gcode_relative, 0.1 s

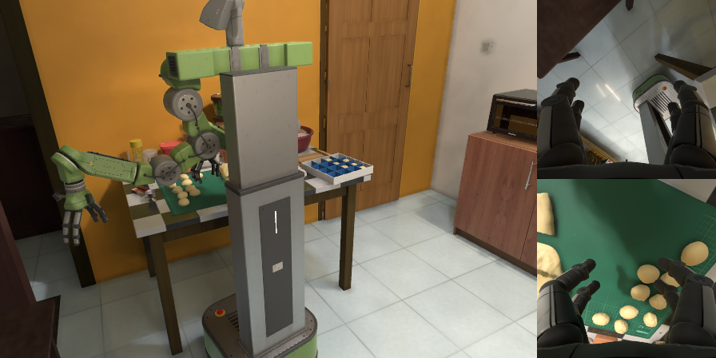R 381 16 93, 0 -1 -100, -20 98 -1, 85, tips 19 -51 146, 18 51 146, -18 50 146, -18 -50 147. L 103 588 138, 0 0 -100, 69 -72 0, 126, tips 18 74 147, 18 -74 147, -18 -74 147, -18 74 147. Base. Camera -1162 665 754, 77 -50 -39, -56 -83 -4

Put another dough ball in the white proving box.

T1 G91 G1 X-6.7 Y26.9 Z-5.6 A0.2 B0.0 C0.6 S85.0
